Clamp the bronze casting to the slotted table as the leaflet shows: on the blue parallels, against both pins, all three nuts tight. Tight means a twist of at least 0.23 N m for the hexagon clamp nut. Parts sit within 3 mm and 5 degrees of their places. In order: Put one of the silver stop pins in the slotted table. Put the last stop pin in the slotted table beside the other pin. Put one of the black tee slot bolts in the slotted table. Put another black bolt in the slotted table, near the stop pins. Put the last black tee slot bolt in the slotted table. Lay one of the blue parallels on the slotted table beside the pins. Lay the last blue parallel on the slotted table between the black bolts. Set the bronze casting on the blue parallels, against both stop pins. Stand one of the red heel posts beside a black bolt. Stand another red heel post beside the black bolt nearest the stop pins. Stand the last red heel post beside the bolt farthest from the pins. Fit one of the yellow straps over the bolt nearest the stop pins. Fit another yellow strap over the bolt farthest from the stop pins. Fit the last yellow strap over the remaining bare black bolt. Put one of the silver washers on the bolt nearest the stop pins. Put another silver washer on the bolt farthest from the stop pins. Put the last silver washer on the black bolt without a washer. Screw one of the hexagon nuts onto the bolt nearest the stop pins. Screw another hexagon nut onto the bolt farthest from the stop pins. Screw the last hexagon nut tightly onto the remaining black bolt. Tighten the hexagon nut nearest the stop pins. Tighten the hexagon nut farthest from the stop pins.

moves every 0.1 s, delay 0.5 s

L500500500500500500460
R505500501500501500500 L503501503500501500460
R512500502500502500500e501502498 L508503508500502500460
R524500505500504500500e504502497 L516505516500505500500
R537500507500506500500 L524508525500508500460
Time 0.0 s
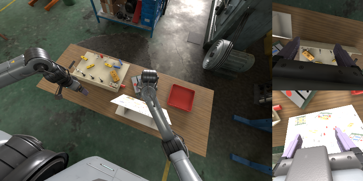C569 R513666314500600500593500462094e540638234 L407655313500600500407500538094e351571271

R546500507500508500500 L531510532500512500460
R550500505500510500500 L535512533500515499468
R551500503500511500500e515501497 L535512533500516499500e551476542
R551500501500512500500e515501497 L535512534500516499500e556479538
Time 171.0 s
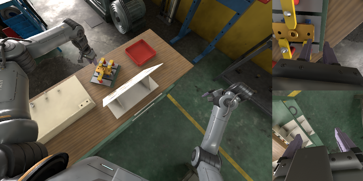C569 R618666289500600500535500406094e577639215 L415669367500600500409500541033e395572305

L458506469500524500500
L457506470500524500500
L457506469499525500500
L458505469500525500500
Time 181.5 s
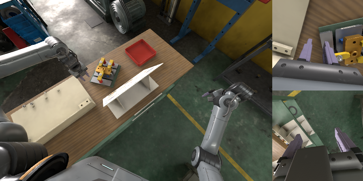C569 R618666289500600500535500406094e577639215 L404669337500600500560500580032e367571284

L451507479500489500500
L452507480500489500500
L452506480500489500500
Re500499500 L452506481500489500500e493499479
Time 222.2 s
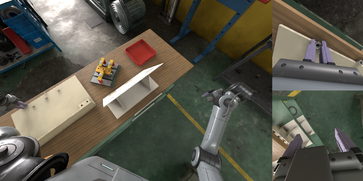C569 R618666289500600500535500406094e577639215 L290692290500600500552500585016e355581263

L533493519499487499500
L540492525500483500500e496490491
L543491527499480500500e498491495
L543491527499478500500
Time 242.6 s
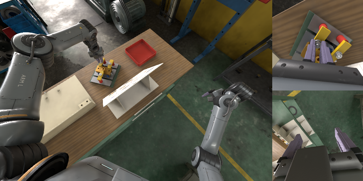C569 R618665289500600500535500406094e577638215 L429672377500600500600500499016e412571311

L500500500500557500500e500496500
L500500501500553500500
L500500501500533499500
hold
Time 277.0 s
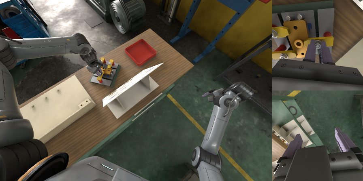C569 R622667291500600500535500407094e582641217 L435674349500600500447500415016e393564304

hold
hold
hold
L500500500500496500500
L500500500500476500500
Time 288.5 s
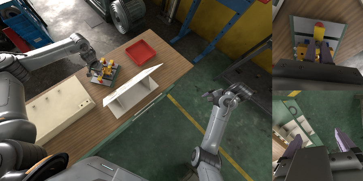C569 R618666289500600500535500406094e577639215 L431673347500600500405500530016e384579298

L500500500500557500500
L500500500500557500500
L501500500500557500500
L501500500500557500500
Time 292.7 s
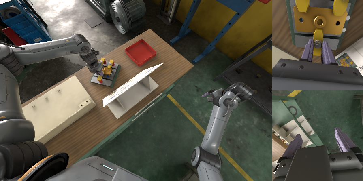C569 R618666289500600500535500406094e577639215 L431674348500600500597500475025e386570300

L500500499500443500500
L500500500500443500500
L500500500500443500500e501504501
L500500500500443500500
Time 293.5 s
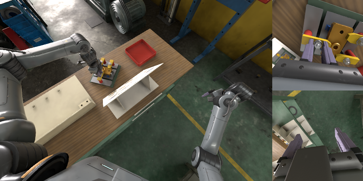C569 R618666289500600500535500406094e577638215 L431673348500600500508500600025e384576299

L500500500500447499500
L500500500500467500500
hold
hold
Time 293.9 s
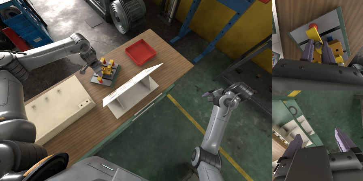C569 R618666289500600500535500406094e578638215 L431673348500600500428500570025e384578298

hold
L500500501500500500475
hold
hold
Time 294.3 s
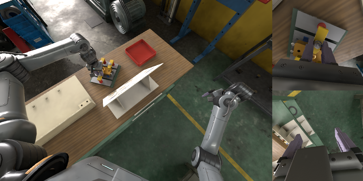C569 R618666289500600500535500406094e577639215 L431673347500600500400500505025e384580298

hold
hold
hold
L500500500500512500500
L500500500500534500500
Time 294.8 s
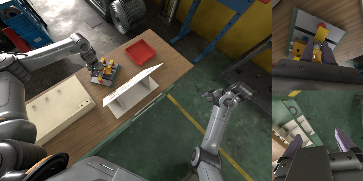C569 R618666289500600500535500406094e577638215 L431673348500600500400500504025e384580298

L500500500500548500500
L500500500500551500500
L500500500500552500500
L500500500500552500500e501492502
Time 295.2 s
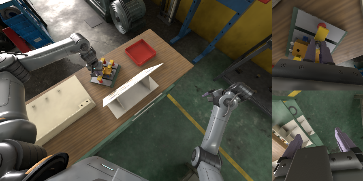C569 R618666289500600500535500406094e577638215 L431673348500600500400500504016e384580298

L500500500500552500500
L499500500500553500500
L500500500500553500500
L500500500500552500500
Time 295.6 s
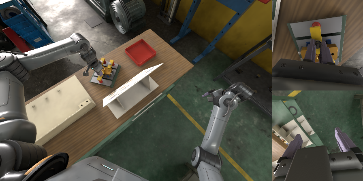C569 R618666289500600500535500406094e577638215 L431673348500600500416500555016e384579298

L500500500500552500500e501493501
L500500500500552500500
L500500500500552500500
L500500500500552500500
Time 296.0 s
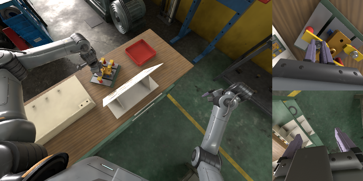C569 R618666289500600500535500406094e577638215 L431673348500600500491500600016e385576299

L500500500500552500500e503492503
L500500500501552500500
L500500500500552500500
L500500501500553500500
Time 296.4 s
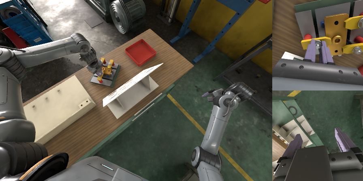C569 R618666289500600500535500406094e577638215 L431673348500600500565500576016e385574299

L501500500500553500500
L501500500500553500500
L501500500500553500500e503492502
L501500500500553500500
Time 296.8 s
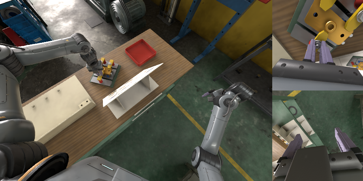C569 R618666289500600500535500406094e578638215 L431673348500600500599500516016e386571300

L501500500500547500500
L501499500500538500500
L501499500500532500500
L501499500500529500500e503493501
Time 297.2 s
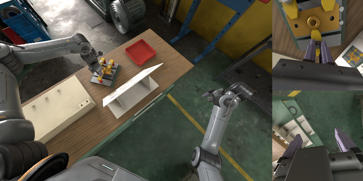C569 R618666289500600500535500406094e578638215 L431673348500600500574500432016e387569301

L501499500500522500500
L501499500500511500500
hold
hold
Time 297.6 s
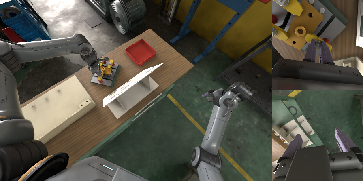C569 R618666289500600500535500406094e578638215 L431673348500600500513500401016e388566301

L501499500500510500500
L501499500500519500500
L501499500500522500500
L501499500500521500500
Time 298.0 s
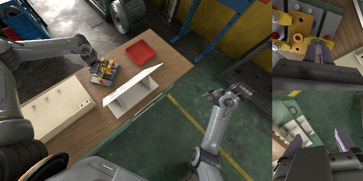C569 R618666289500600500535500406094e578638215 L431673348500600500483500402016e389564302

L501499500500513500500
hold
hold
L501499500500501500510
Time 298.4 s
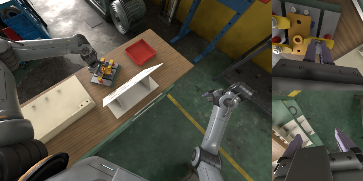C569 R618666289500600500535500406094e578638215 L431673348500600500473500404016e389564302

L501499500500501500509
hold
hold
hold
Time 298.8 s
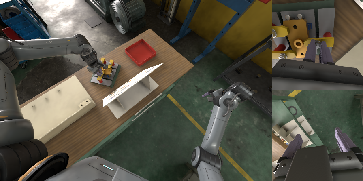C569 R618666289500600500535500406094e578638215 L431673348500600500451500413016e389563302

hold
L499501499500496500500
L499501500500480500500
L499500500500463500500
L499500500500456500500
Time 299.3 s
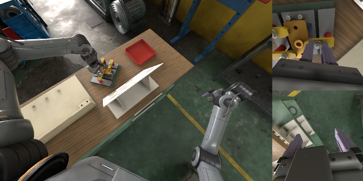C569 R618666289500600500535500406094e578638215 L431673348500600500450500413025e389563302

L499500500500455500500e498503499
L500500500500455500500
L500500500500458500500
L499500500500474500500
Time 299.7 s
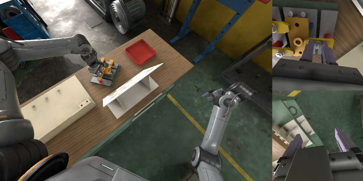C569 R618666289500600500535500406094e578638215 L431673348500600500470500405025e389564302

L500500500500491500500
hold
hold
L500500500500501500475
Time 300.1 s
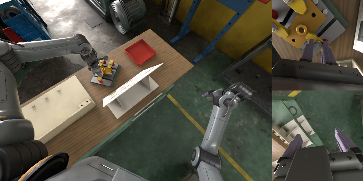C569 R618666289500600500535500406094e577638215 L431673348500600500537500407025e388566301

hold
hold
hold
hold
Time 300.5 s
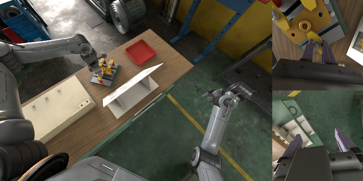C569 R618666289500600500535500406094e577639215 L431674348500600500551500414025e387567301

hold
L500500500500501500500
L500500500500509500500
L500500500500518500500
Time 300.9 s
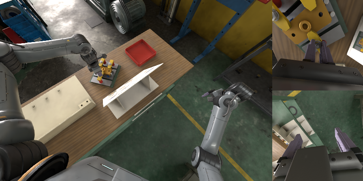C569 R618666289500600500535500406094e577639215 L431674348500600500550500414016e387567301

L500500500500522500500
L500500500500522500500
L500500500500514500500
hold
L500500500500502500500
hold
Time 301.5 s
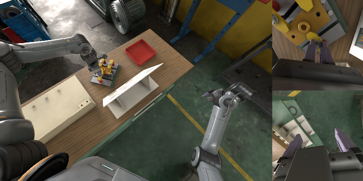C569 R618666289500600500535500406094e577639215 L431674348500600500540500408017e387567301

L500500500500501500510
L500500500500501500508
hold
hold
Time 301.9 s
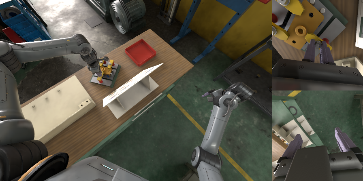C569 R618666289500600500535500406094e577639215 L431674348500600500521500402018e388566301

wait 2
L500498500
L500492501
L501486503500497500500
L504487506500482500500
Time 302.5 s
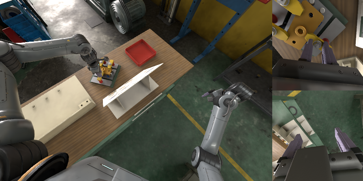C569 R618666289500600500535500406094e577639215 L431674348500600500521500402028e388566301

L506491507500465500500
L507496509500453500500e507502505
L506499510500448500500e508504506
L507500511500446500500e509508506
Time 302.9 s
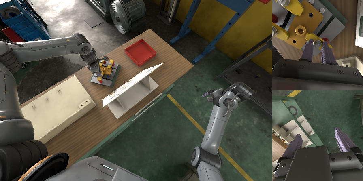C569 R618666289500600500535500406094e577638215 L431672348500600500520500402026e387566301

L506500509500446500500e508507505
L506500509500446500500
L506500509500445500500
L506500508500445500500
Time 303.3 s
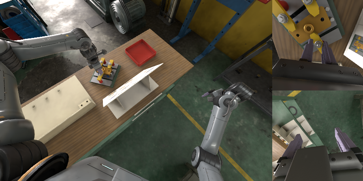C569 R618666289500600500535500406094e577639215 L433668350500600500554500416026e389566302

L506500508500446500500
L505500508500446500500
L505500508500445500500e509506505
L505500508500445500500e510498505
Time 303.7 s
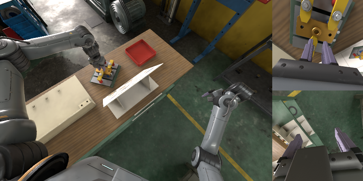C569 R618666289500600500535500406094e577638215 L436668355500600500600500493026e393569304

L506500509500446500500e512500506
L506500509500445500500e512501506
L506500508500445500500e511502505
L505500508500445500500e510499503
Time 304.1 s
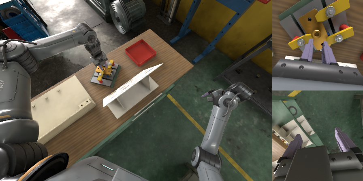C569 R618666289500600500535500406094e577639215 L438668359500600500572500570026e396573305

L506500509500446500500e513500505
L507500510500446500500e515500506
L507500509500446500500e514502505
L507500510500446500500e515501504
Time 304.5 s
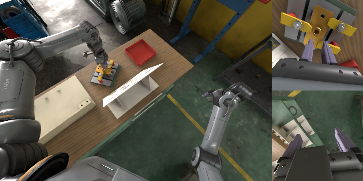C569 R618666289500600500535500406094e577639215 L441668363500600500495500600026e401573307

L507501511500448500500e517503504
L506505509500461500500
L504511505500476500500
L501513502500489500500
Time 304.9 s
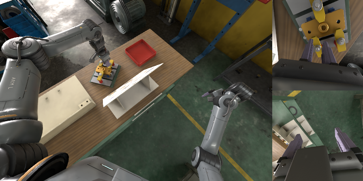C569 R618666289500600500535500406094e577639215 L444668367500600500423500563026e406573309

L500511501500497500500
L500507501
hold
hold
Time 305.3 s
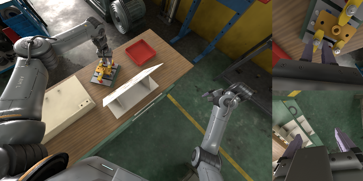C569 R618666289500600500535500406094e577638215 L446668371500600500400500500026e413575311

hold
L500500500500500500474
hold
hold
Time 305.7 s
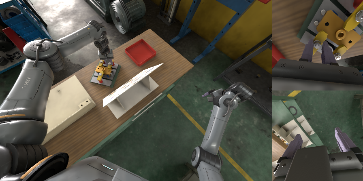C569 R618666289500600500535500406094e577638215 L447673372500600500401500485026e416578311

hold
hold
hold
L500500500500512500500
L500500500500533500500
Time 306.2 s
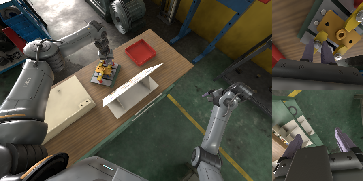C569 R618666289500600500535500406094e577638215 L447673372500600500401500485024e416578311

L500500500500548500500
L500500500500552500500e502489501
L500500500500552500500
L500500500500552500500
L500500500501552500500
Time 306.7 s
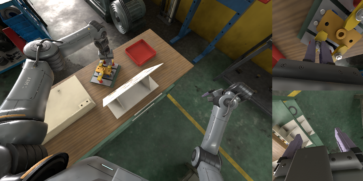C569 R618666289500600500535500406094e577638215 L447673372500600500401500488016e416578311

L500500500501552500500
L500500500500552500500
L500500500500552500500
L500500500500552500500e502495501
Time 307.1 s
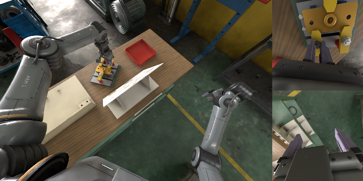C569 R618666289500600500535500406094e577638215 L447673372500600500417500556016e417574311

L500500499500552500500e500499501
L500500499500552500500
L500500500500552500500e501499500
L500500500500553500500e499504500
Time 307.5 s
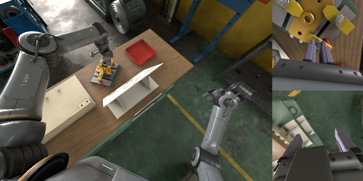C569 R618666289500600500535500406094e577638215 L447673372500600500492500600016e417571312

L500500500500552500500
L500500500500552500500e500501500
L500500499500553500500
L500500500500552500500e500500500
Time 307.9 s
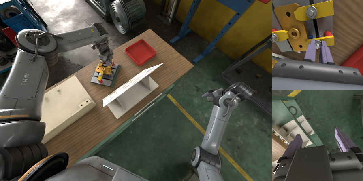C569 R618666289500600500535500406094e577638215 L447673372500600500566500575016e418569312

L500500500500552500500e499503500
L500500500500553500500e499503500
L500500500500553500500
L500500500500548500500e501497500
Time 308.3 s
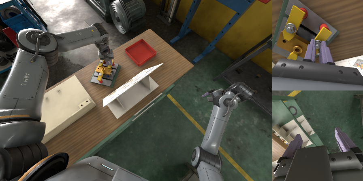C569 R618666289500600500535500406094e577638215 L447673372500600500600500505016e418569312

L500500500500539500500e499502499
L500500500500532500500
L500500500500531500500e500500500
L500500500500524500500
